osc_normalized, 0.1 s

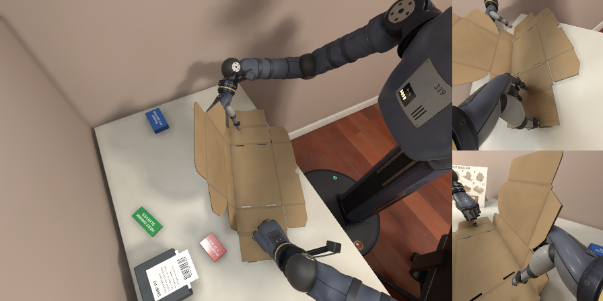R 581 -106 79, -20 58 -79, 79 58 22, 71, tips 15 -12 123, 15 105 124, 6 44 75, -10 40 67, -21 39 59. L 485 241 17, 4 0 -100, -29 96 -1, 49, tips 14 -3 124, 15 -89 126, 6 -43 74, -10 -40 66, -22 -39 60. Base. Camera 623 380 776, -4 -52 -85, -100 9 0

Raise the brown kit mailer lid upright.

[-0.071, -0.011, 0.013, -0.052, -0.085, 0.075, -0.47, 0.000, 0.000, 0.000, 0.000, 0.000, 0.000, 0.000, 0.000, 0.000, 0.000, 0.000, 0.000, 0.000, 0.000, 0.000, 0.000, 0.000, 0.000, 0.000, 0.000, 0.000, -0.03, 0.000, 0.000, 0.000, 0.000, 0.000, 0.000, 0.000, 0.000, 0.000, 0.000, 0.000, 0.000, 0.000, 0.000, 0.000, 0.000, 0.000, 0.000]
